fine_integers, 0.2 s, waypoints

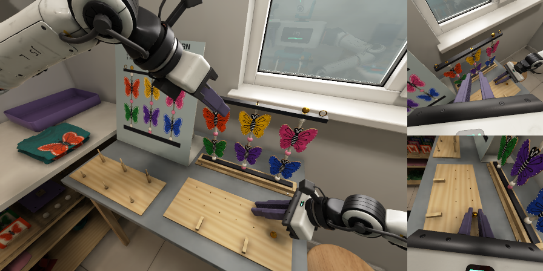R 473 -70 744, 29 65 -71, 91 -41 0, 17. L 496 80 1072, 56 -41 -72, -60 -80 0, 23. Base. Camera 154 23 1253, 77 21 -60, 26 -96 0
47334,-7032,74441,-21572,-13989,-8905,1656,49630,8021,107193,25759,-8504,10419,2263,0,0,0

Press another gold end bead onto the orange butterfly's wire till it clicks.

47325,-7062,74460,-21579,-13995,-8908,37,49633,8024,107194,25696,-8526,10471,2263,-1,-1,2
